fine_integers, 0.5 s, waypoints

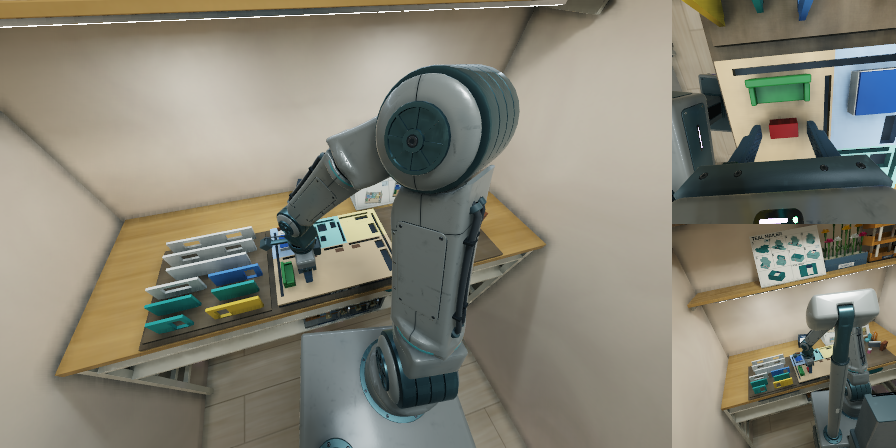R 342 201 53, 0 0 -100, 98 18 0, 64. Base. Camera 1 144 645, 65 -6 -76, -9 -100 0
34245,20146,5302,-20122,-24103,-37,6413,0,0,0

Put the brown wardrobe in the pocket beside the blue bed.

36434,10466,10780,-21829,-22594,-77,6413,4,0,0
